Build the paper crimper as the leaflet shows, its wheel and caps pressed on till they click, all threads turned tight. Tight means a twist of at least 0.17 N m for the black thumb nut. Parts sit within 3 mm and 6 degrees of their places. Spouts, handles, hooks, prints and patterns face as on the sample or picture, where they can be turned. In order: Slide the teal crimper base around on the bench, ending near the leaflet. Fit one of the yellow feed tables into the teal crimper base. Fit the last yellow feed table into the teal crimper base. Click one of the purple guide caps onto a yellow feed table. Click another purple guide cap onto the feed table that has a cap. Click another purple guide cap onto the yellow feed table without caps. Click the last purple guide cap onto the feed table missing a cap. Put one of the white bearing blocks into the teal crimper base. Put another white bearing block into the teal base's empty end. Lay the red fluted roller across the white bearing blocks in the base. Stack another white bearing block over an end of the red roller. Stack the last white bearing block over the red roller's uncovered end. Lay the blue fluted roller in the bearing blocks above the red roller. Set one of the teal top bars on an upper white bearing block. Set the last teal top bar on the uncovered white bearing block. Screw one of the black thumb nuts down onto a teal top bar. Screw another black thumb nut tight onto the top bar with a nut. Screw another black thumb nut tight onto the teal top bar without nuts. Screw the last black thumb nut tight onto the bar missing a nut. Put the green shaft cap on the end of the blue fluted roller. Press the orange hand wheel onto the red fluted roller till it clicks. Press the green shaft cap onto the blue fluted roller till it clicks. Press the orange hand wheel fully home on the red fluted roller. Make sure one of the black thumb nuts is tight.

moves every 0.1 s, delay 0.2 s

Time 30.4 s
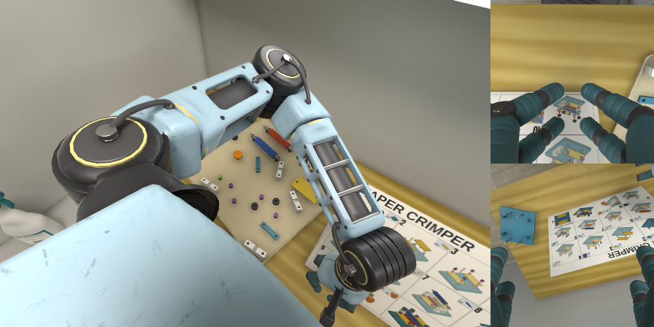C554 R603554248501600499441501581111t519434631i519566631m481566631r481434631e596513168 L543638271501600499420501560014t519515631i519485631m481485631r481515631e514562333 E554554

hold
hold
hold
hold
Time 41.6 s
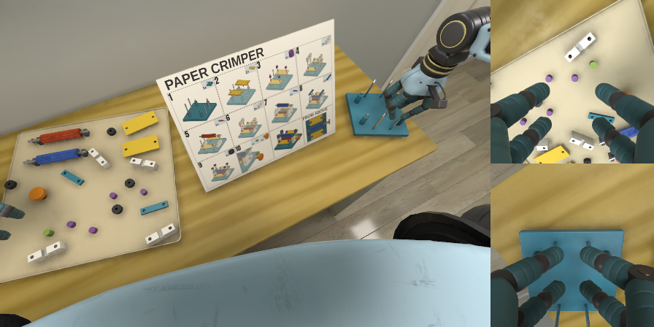C563 R599626354500600500400500502013t519485631i519515631m481515631r481485631e616547284 L391602275500600500403500526040t519528631i519472631m481472631r481528631e377547200 E487563

R500527497e495509506
R500517493e500506500 Le499502501
R499508488
R498503483500503500500
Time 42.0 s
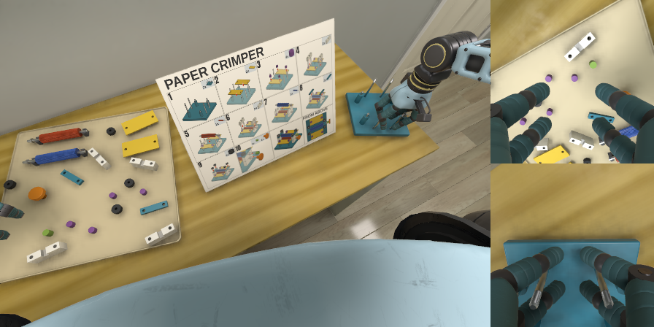C563 R599637354500600499400500502013t519485631i519515631m481515631r481485631e615549287 L391602275500600500403500526040t519528631i519472631m481472631r481528631e377546199 E487563

R495500481500506500500
R491500476500511500500
R487500469500516500500
R481499460500521500500
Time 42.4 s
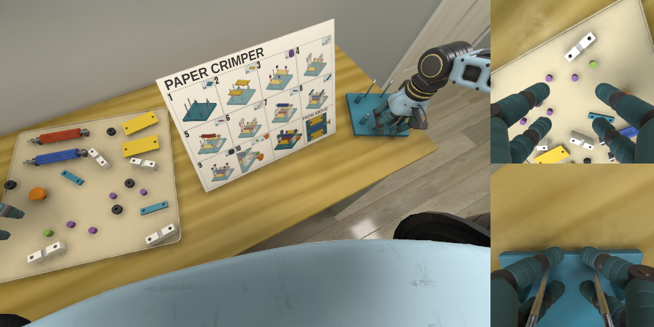C563 R598639352500600500400500503013t519485631i519515631m481515631r481485631e616550284 L391602275500600500403500526040t519528631i519472631m481472631r481528631e377547199 E487563

R475499455500525500500r500504499
R469499453499528500500m500501500
R464499455500528500500r500506499
R461499458500529500500m500502501r500507499
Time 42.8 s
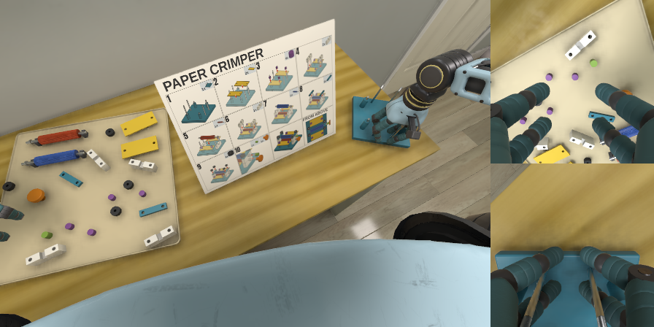C563 R594639343500600500402500521013t519485631i519515631m481514631r481481632e618551276 L391602274500600500403500526040t519528631i519472631m481472631r481528631e376547197 E487563

R458499461500529500500
R455499464500529500500m500503501r500508498
R453499468500528500500
R450499471500528500500m500504501r500507498
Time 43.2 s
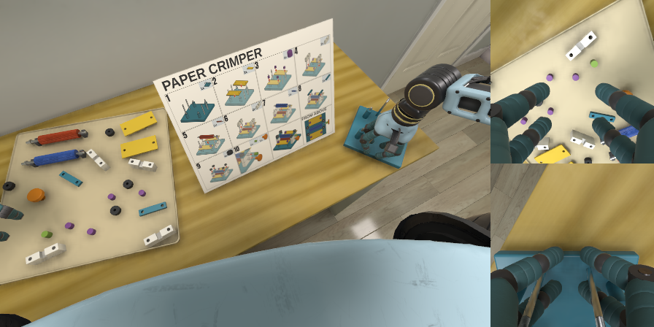C563 R584639333500600500413500549013t519485631i519515631m481513631r481482632e619551272 L390601274500600500403500526040t519528631i519472631m481472631r481528631e376547198 E487563

R448499475500528500500r500507498
R446499479500528500500m500505501
R445499482500527500500m500506502
R445499483500522500500r500505499e485498535 L496501498
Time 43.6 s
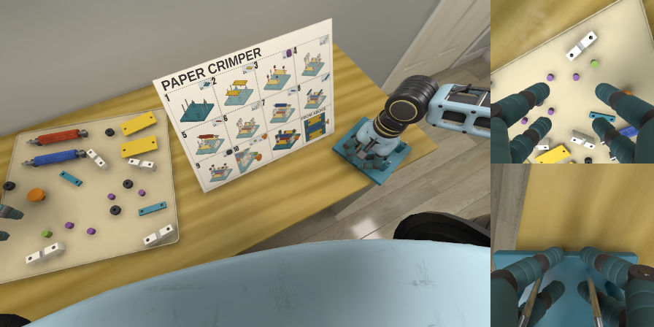C563 R571640326500600500431500573013t519485631i519515631m481513630r481485631e618551275 L390601275500600500403500526040t519528631i519472631m481472631r481528631e375547198 E487563

R446499482500516500500m500507502
R447499479m500507502
R448499477m500508502r500502500
R448498475
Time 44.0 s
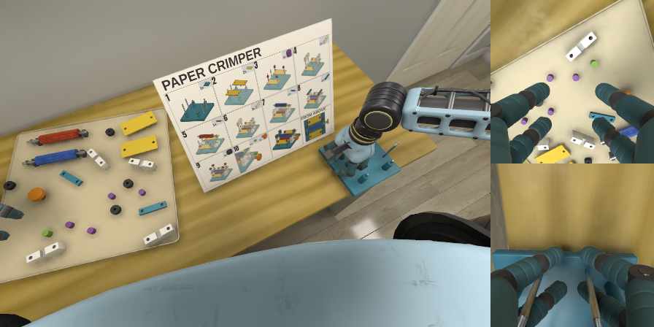C563 R558640322500600500452500587013t519485631i519515631m481513631r481488630e614551284 L390602275500600500403500526040t519528631i519472631m481472631r481528631e375547199 E487563

R448498474r500500501
R448498473m500507502r500499501
R448499473r500498501
R449499473r500497500e467504536
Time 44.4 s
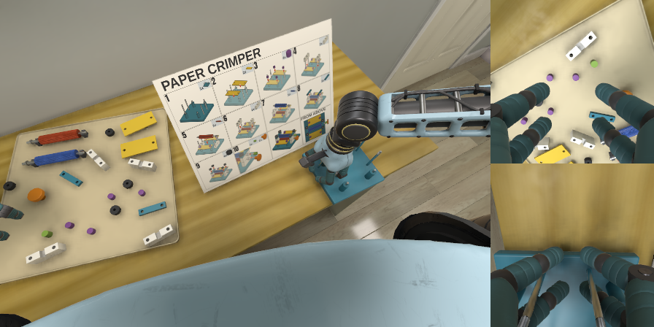C563 R546640317500600500455500589013t519485631i519515631m481515631r481489630e608552292 L389602275500600500403500526040t519528631i519472631m481472631r481528631e375547198 E487563

R450499473r500496500e463504536
R449499473r500495501
R450498473m500504501r500494501
R449498473
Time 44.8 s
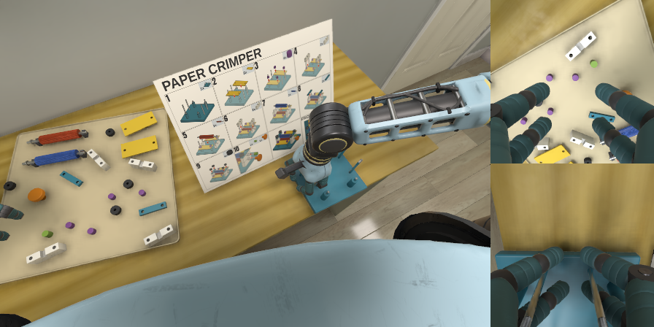C563 R532640309500600500455500589013t519485631i519515631m481517631r481489630e600553302 L390602275500600500403500526040t519528631i519472631m481472631r481528631e375547198 E487563

R450498473m500503501r500494501
R450498473r500494501
R451499473e450512522
R450499473m500502500r500495501e449511520
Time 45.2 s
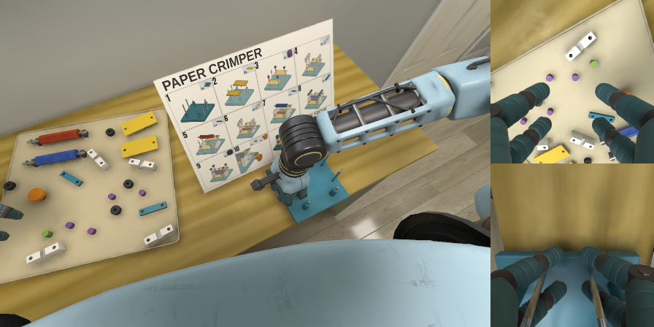C563 R521640304500600500455500589013t519485631i519515631m481517632r481487630e589556311 L390602275500600500403500526040t519528631i519472631m481472631r481528631e375547198 E487563

R450499473e448511517
R450498473m500501500e447512513
R450498473r500497501e447512510
R450498473e447512507
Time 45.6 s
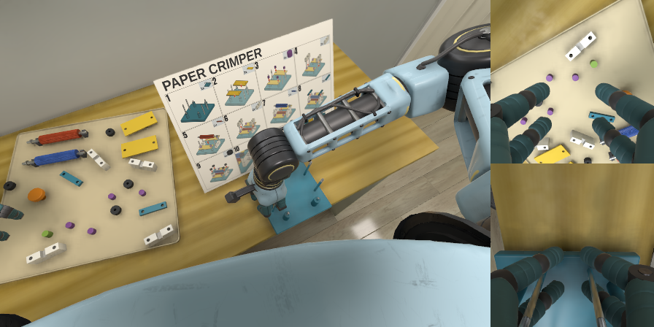C563 R507640296500600500455500589013t519485631i519515631m481517631r481484631e575559317 L390602275500600500403500526040t519528631i519472631m481472631r481528631e375547198 E487563

R451498474r500498501e448511504
R454498476m500500501
R458498478r500499501
R464499481r500500501
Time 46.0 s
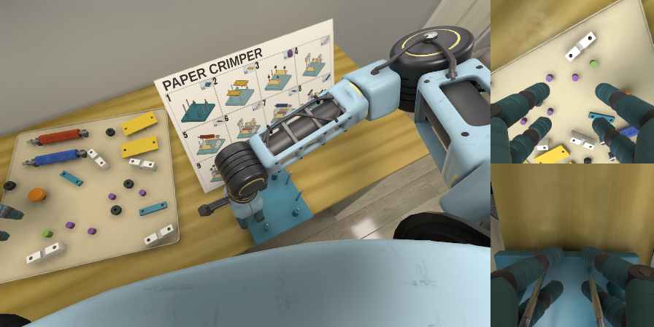C563 R495640290501600500454500589013t519485631i519515631m481517631r481483631e560562319 L390602275500600500403500526040t519528631i519472631m481472631r481528631e376547198 E487563

R471498484
R479499488m500499499r500501500
hold
Rr500502499
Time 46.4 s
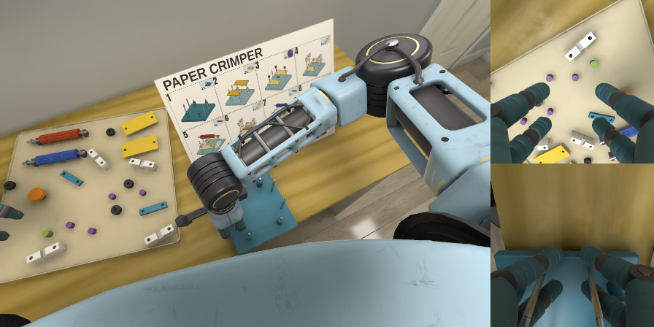C563 R486640285501600500455500589013t519485631i519515631m481517632r481483632e550565319 L390602275500600500403500526040t519528631i519472631m481472631r481528631e376547198 E487563

Rm500498499
Rr500502499
Rm500497499
hold
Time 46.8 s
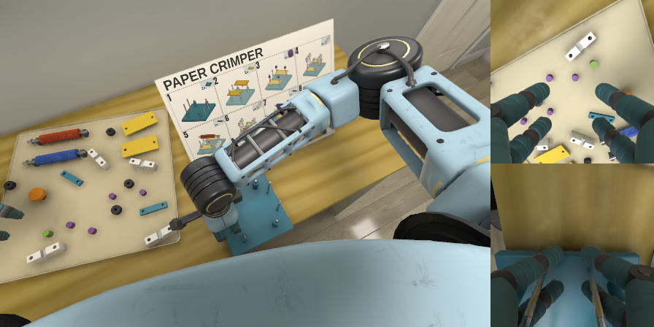C563 R484640284500600500455500589013t519485631i519515631m481517632r481484632e548565319 L390602275500600500403500526040t519528631i519472631m481472631r481528631e376547199 E487563

hold
Rm500497499
hold
Rm500496499r500502500
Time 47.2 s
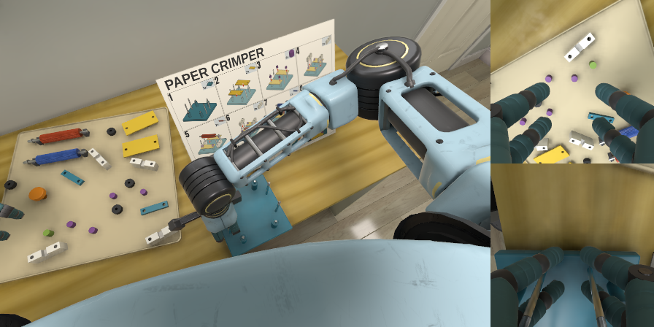C563 R484640284500600500455500589013t519485631i519515631m481516631r481484631e549565319 L391602275500600500403500526040t519528631i519472631m481472631r481528631e377547199 E487563

hold
Rr500502499
hold
hold
Rm500497499
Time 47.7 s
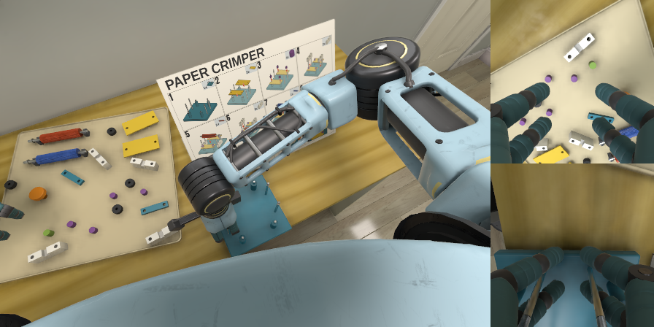C563 R484640284500600500455500589013t519485631i519515631m481515631r481485631e549566319 L391602275500600500403500526040t519528631i519472631m481472631r481528631e377547199 E487563

R501498500 L502501501500501500500t500506500i500494500m500494500r500506500
R505497502 L509506511500506500500t500509500i500490500m500491500r500510500
R508493503 L516512524500511500500
R508482504m500500499 L524518539500517501500
R507468503m500502500r500499500 L530523549500521501500i500498500
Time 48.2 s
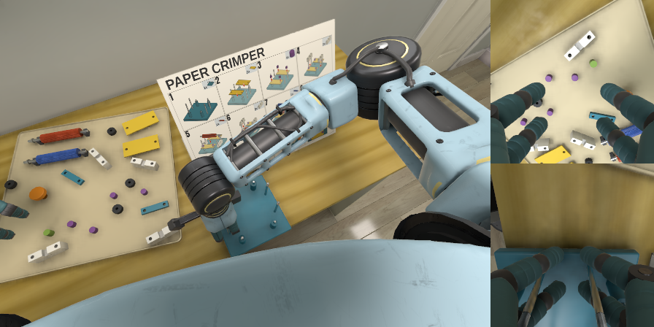C563 R484639284500600500455500589013t519485631i519515631m481513630r481486630e549565319 L392603277501600500404500528052t519535631i519466631m481466631r481534631e377547201 E487563

R506451503m500502501r500499501 L534526555500523500500r500501500
R508439505t500494500i500506500m500508501r500493501e512467506 L535528556501524500500m500499500
R520437512t500487500i500513500m500514501r500486501 L536528557501525500500
R533442521 L536528557501525500500
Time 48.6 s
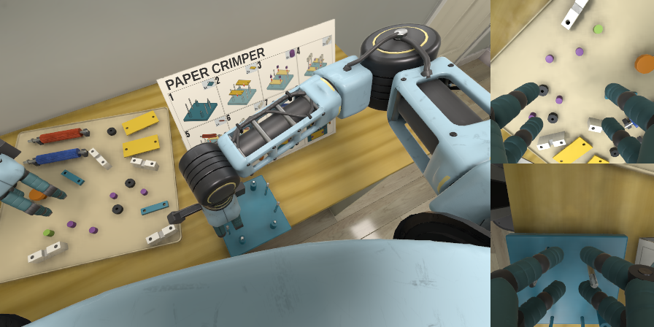C563 R486629285500600500455500589014t519485631i519515631m481514631r481485631e552561320 L400610291500600499412501548058t519537631i519463631m481463631r481537631e372549218 E487563

R546450530 L537527558501525500500e514512572
R553456536 L537528558501525500500e519512568
R556460538 L536527558502525500500e525512566
R557462538 L536528557502525500500e530513563
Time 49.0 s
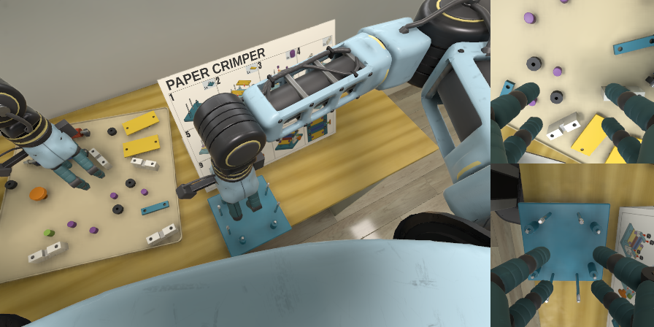C563 R494613291500600500455500589037t519473631i519526631m481526631r481473632e564551321 L409618307500600499426501567058t519537631i519463631m481463631r481537631e374553241 E487563

R557462538 L535527557502525500500
R558462538 L534527556502525500500
R559461536 L531524551502523500500
R561461532 L526521543501519500500
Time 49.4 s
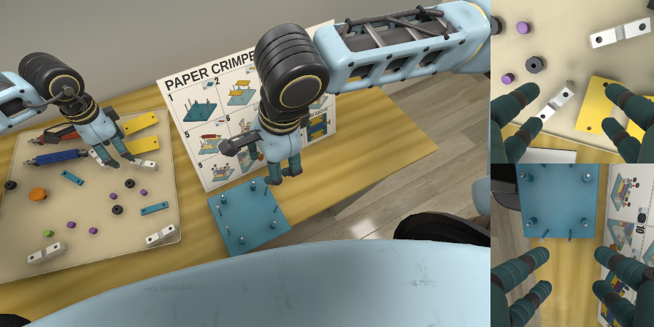C563 R512600304499600500455500589039t519472631i519528631m481528631r481472632e586545314 L421628327500600499449501586058t519537631i519463631m481463631r481537631e381557260 E487563

R563461527 L518514529501513500500
R565461521
R567462515
R568462510
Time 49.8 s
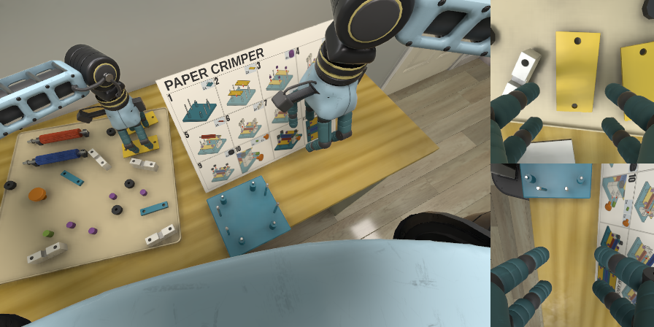C563 R530588314499600500455500589039t519472631i519528631m481528631r481472632e603543301 L428634340500600499467501594058t519537631i519463631m481463631r481537631e392561274 E487563

R569463507
R568466506
R561480505
R550494503
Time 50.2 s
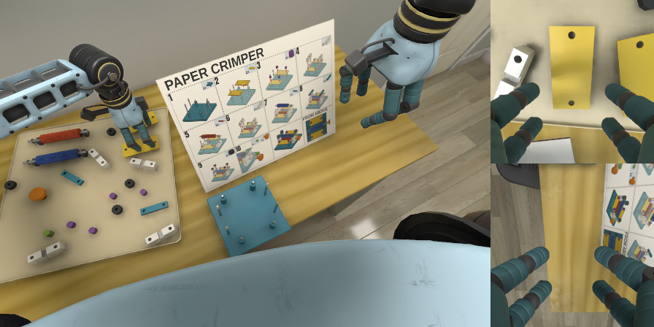C563 R548578318499600500455499589039t519472631i519528631m481528631r481472632e615543286 L429635341500600499468501595058t519537631i519463631m481463631r481537631e394561275 E487563

R532502501
R517503500
hold
hold
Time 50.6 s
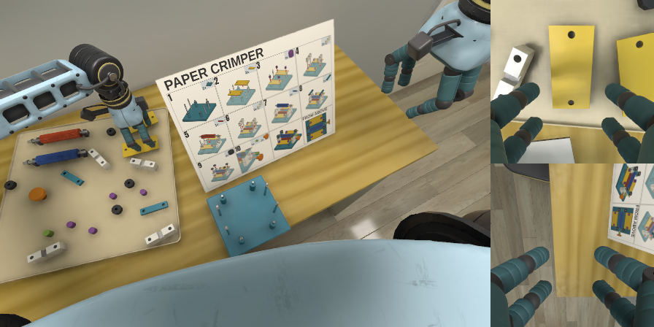C563 R565574320499600500455500589039t519472631i519528631m481528631r481472632e620545274 L428635341500600500468500595058t519537631i519463631m481463631r481537631e393561275 E487563

hold
L500499499
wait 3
L499499499
hold
hold
L499505498t500498500i500504500m500504500r500496500
L500512498501500500500t500494499i500509499m500509499r500491499
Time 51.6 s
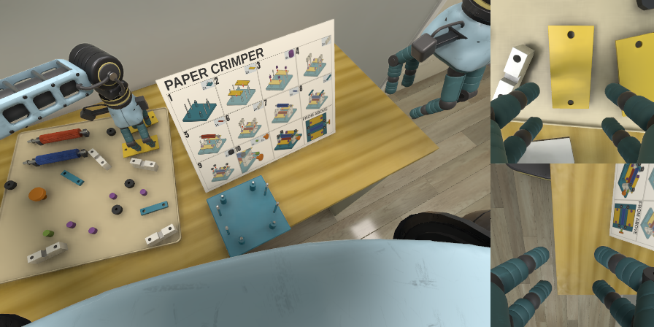C563 R566574320500600500455500589039t519472631i519528631m481528631r481472632e620545273 L428635341500600500468500595058t519537631i519463631m481463631r481537631e393561275 E487563

L500518498t500498500i500503500m500503500r500497500
L500520498i500499500m500499500r500501500
L499521498
L500521498
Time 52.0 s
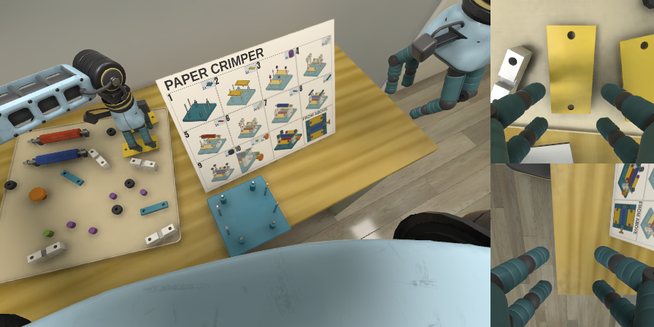C563 R566574320500600500455500589039t519472631i519528631m481528631r481472632e620545273 L428638341500600500468500595049t519534631i519468631m481468631r481532631e394562275 E487563

L500517499
L500512499
hold
hold
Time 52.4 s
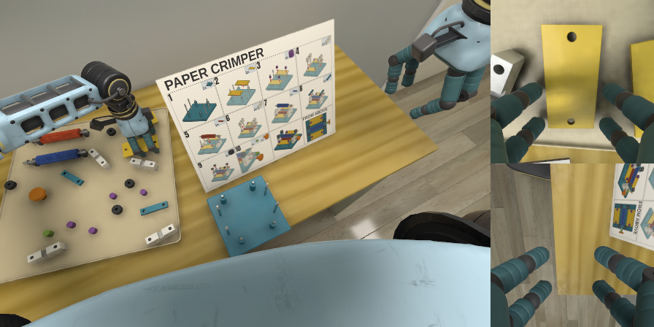C563 R566574320500600500455500589039t519472631i519528631m481528631r481472632e620545273 L428644341500600500468500595053t519535631i519465631m481465631r481535631e395565276 E487563

hold
Lt500495500i500505500m500505500r500495500
hold
Lt500495500i500505500r500495500
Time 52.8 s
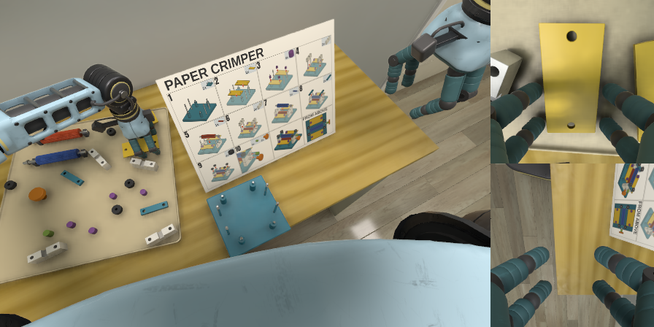C563 R566574320500600500455500589039t519472631i519528631m481528631r481472632e620545273 L429645341500600500468500595053t519535631i519465631m481465631r481535631e395566276 E487563

Lt500495500i500505500m500505500r500495500
L499500499t500499500i500502500m500501500r500499500
Lt500496499i500507499m500507499r500494499
Lt500492498i500513497m500512498r500488498
Lt500491498i500515497m500514497r500486497
hold
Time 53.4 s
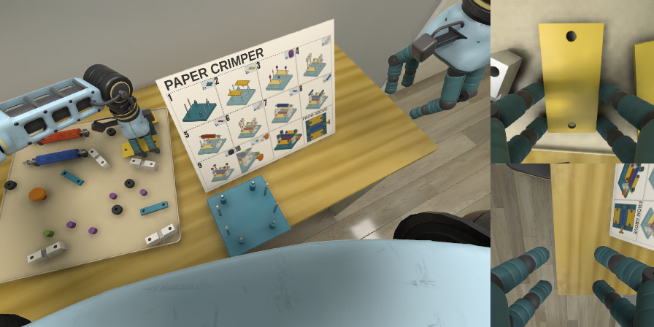C563 R566574320500600500455500589039t519472631i519528631m481528631r481472632e620545273 L428645341500600500468500595045t519530631i519469631m481469631r481531631e395566276 E487563

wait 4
L499500499
hold
hold
L499497499
L500492499
L501479497
L504467491
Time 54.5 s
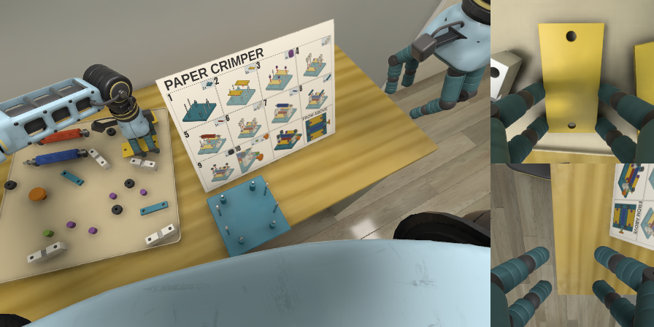C563 R566574320500600500455500589039t519472631i519528631m481528631r481472632e620545273 L428645341500600500468500595043t519529631i519470631m481470631r481529631e395566276 E487563

L512460477500499500500
L520460460500498500500
L529468445
L534476436499497500500
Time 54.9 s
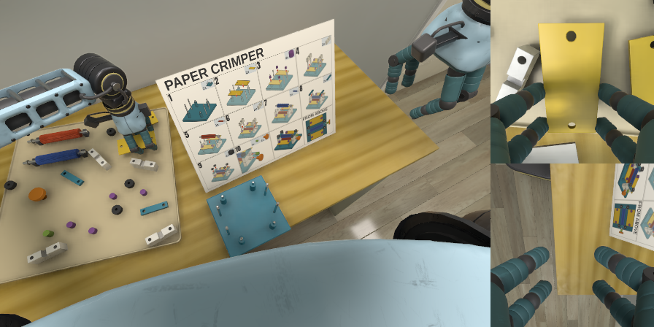C563 R566574320500600500455500589039t519472631i519528631m481528631r481472632e620545273 L430636337500600501468499595043t519529631i519470631m481470631r481529631e392562274 E487563

L538483432499497500500e486493485
L540486432499497500500
L545487434499497500500
L551488438
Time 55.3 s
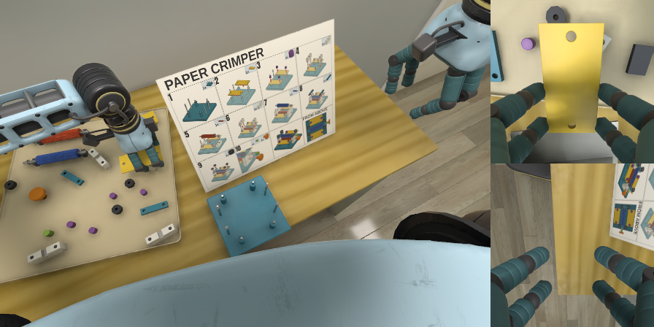C563 R566574320500600500455500589039t519472631i519528631m481528631r481472632e620545273 L441628319500600501465499594043t519529631i519470631m481470631r481529631e386559268 E487563

L557488445499497500500
R500500499 L563488453
L569487462499497499500
L573487470
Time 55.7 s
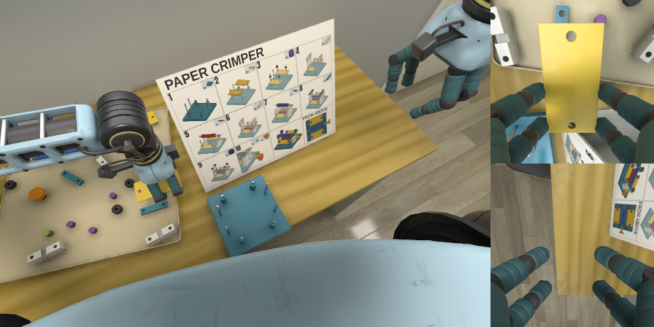C563 R566574320500600500455500589039t519472631i519528631m481528631r481472632e620545273 L454625303499600501463499593043t519529631i519470631m481470631r481529631e387559269 E487563

L576487477499497499500e562505544
L577488483
L578490487500497499500
L577493489
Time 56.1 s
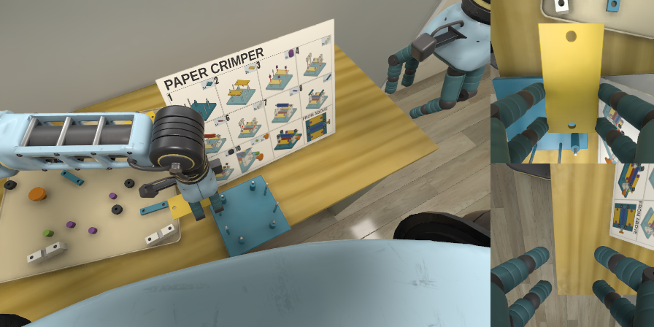C563 R566574320500600500455500589039t519472631i519528631m481528631r481472632e620545273 L479621293499600500460499592043t519529631i519470631m481470631r481529631e401562281 E487563

L566503491500498499500
L552513493500498499500
L532514495
L516510497
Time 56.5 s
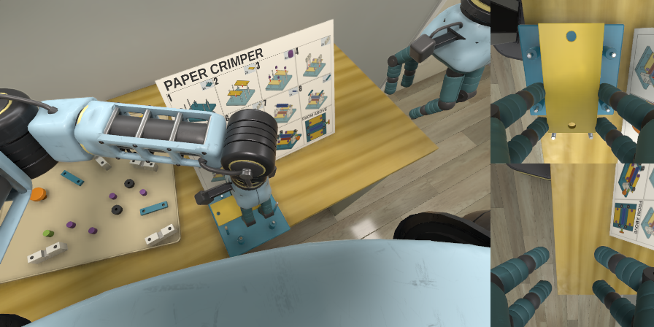C563 R566574320500600500455500589039t519472631i519528631m481528631r481472632e620545273 L501620290499600500458499591043t519529631i519470631m481470631r481529631e423563291 E487563

hold
hold
L500500499
hold
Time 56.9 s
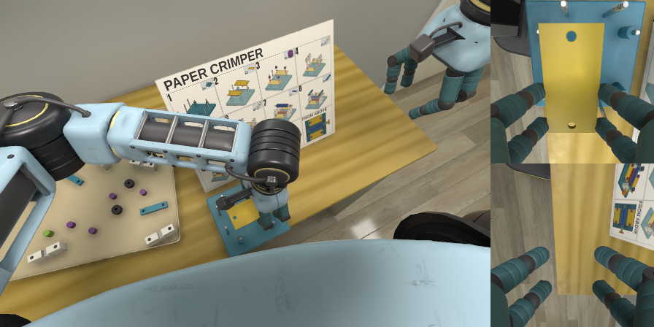C563 R566574320500600500455500589039t519472631i519528631m481528631r481472632e620545273 L507623289499600500457500590043t519529631i519470631m481470631r481529631e431565292 E487563

L501500497
L504505488
L508512478500501500500
L509518474
L508522476
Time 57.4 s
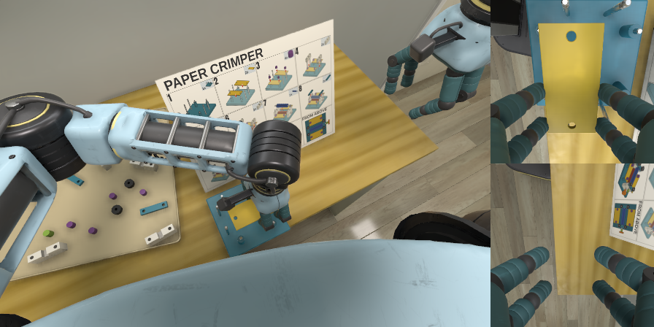C563 R566574320500600500455500589039t519472631i519528631m481528631r481472632e620545273 L508623289500600500456500590043t519529631i519470631m481470631r481529631e431566292 E487563

L505522484
L502519491
L500514496
L499511498
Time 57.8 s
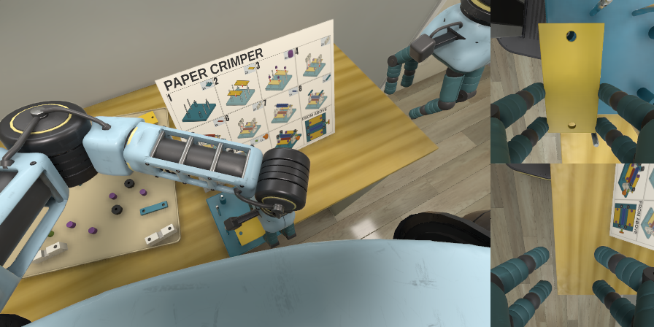C563 R566574320500600500455500589039t519472631i519528631m481528631r481472632e620545273 L510629282500600500457500590043t519529631i519470631m481470631r481529631e435569292 E487563

L500509499
L500508499
L499509499
L499510499
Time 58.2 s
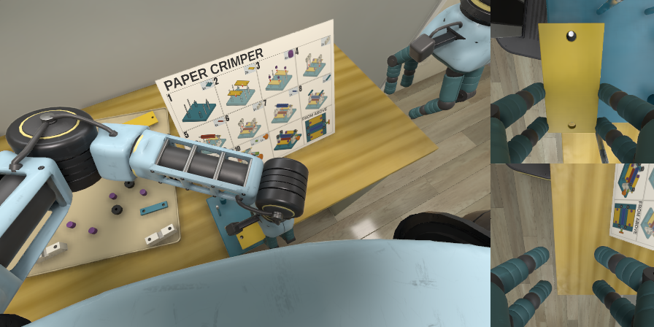C563 R566574320500600500455500589039t519472631i519528631m481528631r481472632e620545273 L511634281500600500457500590043t519529631i519470631m481470631r481529631e436571291 E487563

L499510499
Lt500492499i500511498m500511498r500489498
Lt500493499i500509498m500508499r500492499
Lt500493499m500507499r500493499
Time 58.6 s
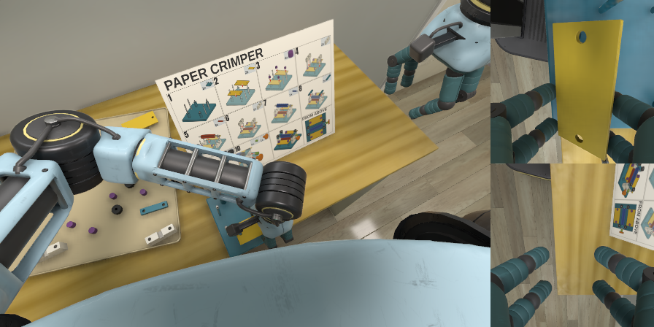C563 R566574320500600500455500589039t519472631i519528631m481528631r481472632e620545273 L511637281500600500457500590025t519522630i519481629m481481629r481519629e436572291 E487563

Lt500494499i500507498m500506499r500494499
Lt500495499i500506499m500506499r500494499
Lt500496499i500505499m500507498r500494498
Lt500498500i500502500m500505499r500495499
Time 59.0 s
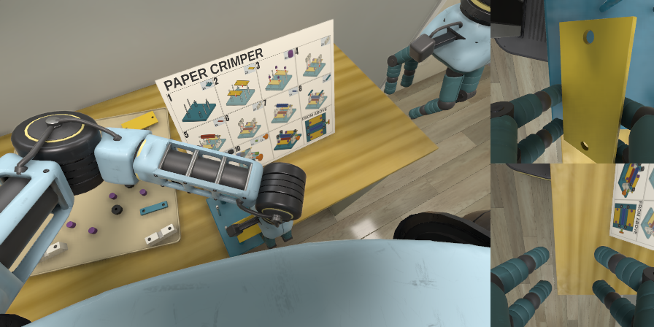C563 R566574320500600500455500589039t519472631i519528631m481528631r481472632e620545273 L511637281500600500457500590009t519514629i519489628m481487628r481513628e436572291 E487563

L499499499t500502501i500497501m500502500r500499500
L499497499t500501501i500498501m500503500r500497500
L499495499
L498493499t500502501i500497501m500501500r500500501
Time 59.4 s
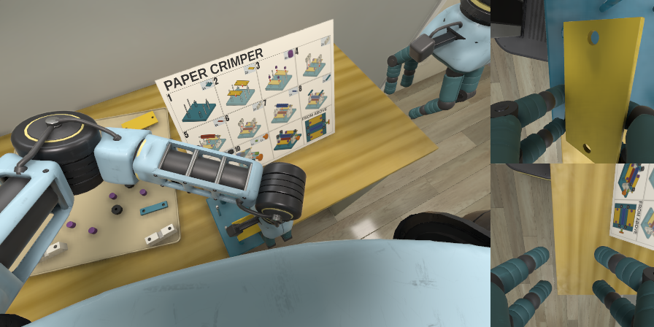C563 R566574320500600500455500589039t519472631i519528631m481528631r481472632e620545273 L511637281500600500457500590003t519511628i519491627m481487629r481513629e436572291 E487563

L498491498t500500501i500499501m500502500r500499500
L498489498i500500501
L499490498r500499500
Lt500498501i500500502m500501502r500499502
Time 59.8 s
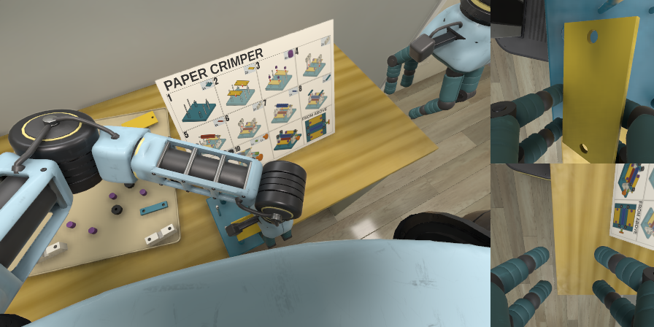C563 R566574320500600500455500589039t519472631i519528631m481528631r481472632e620545273 L511635281500600500457500590008t519513630i519489629m481488629r481512629e435571291 E487563

Li500501502
Lt500497501i500502501m500502501r500498501
Lt500501500i500504500m500504500r500496500
Lt500502500i500505500m500505500r500495500
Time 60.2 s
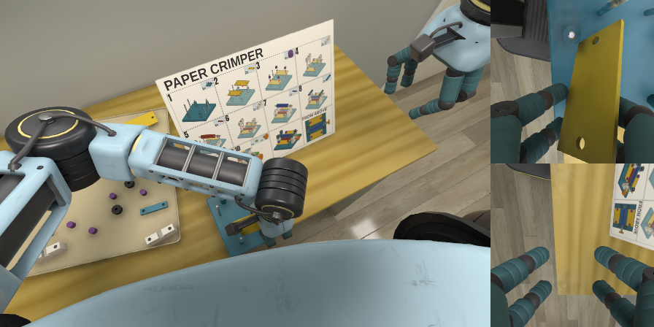C563 R566574320500600500455500589039t519472631i519528631m481528631r481472632e620545273 L511633281500600500457500590006t519511631i519488631m481489631r481511631e435571291 E487563

Lr500495500
Li500504500m500504500r500496500
Lt500497499i500503498m500504498r500496498
L499498499t500494498i500506497m500507496r500493496
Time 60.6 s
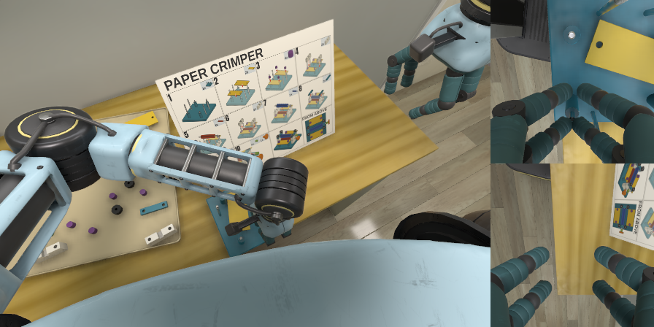C563 R566574320500600500455500589039t519472631i519528631m481528631r481472632e620545273 L511633281500600500457500590003t519512631i519493631m481493631r481507631e435571291 E487563

Li500505497
L499498499t500495499i500505498
Lt500499501i500500502m500500501r500501501
L498491500500504500500t500498501m500499501
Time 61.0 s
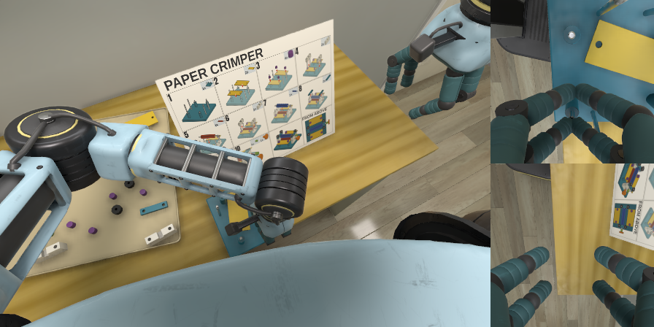C563 R566574320500600500455500589039t519472631i519528631m481528631r481472632e620545273 L510633281500600500457500590000t519509630i519496629m481495630r481505630e435570291 E487563

L495472501500513500500t500496501
L492462503500524500500t500498500i500501500m500499500r500500499
L489466504500534500500t500496498i500507497m500505497r500495497
L487479505500540500500t500496498m500506498r500494498
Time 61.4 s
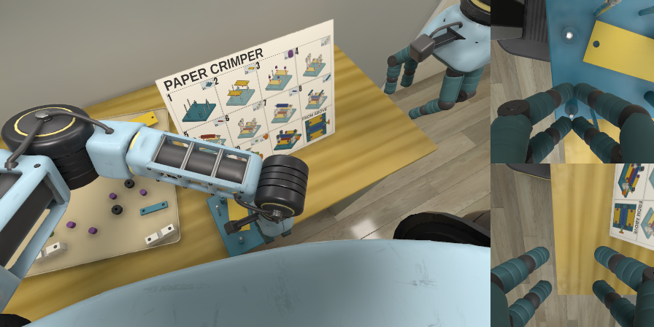C563 R566574320500600500455500589039t519472631i519528631m481528631r481472632e620545273 L510630281500600500461500592000t519508632i519494632m481493631r481507632e435569292 E487563

L486489506500544500500m500506498r500494498
L485494507500545500500
L485496506500545500500i500506497
L485497507500545500500r500495498
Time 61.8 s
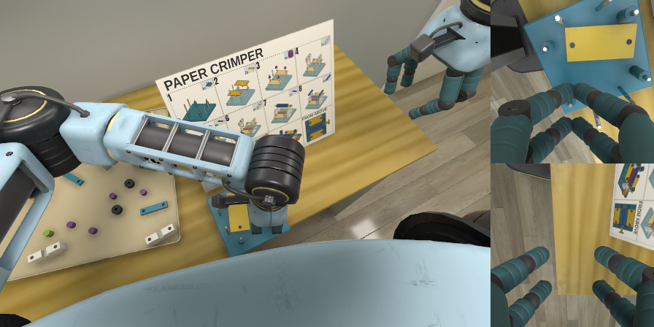C563 R566574320500600500455500589039t519472631i519528631m481528631r481472632e620545273 L507621283500600500498500600000t519508631i519495631m481494631r481506631e431563293 E487563

L486498506500545500500t500497498
L486499507500546500500i500505497
L486499507500546500500
L485500507500546500500i500505498m500505498
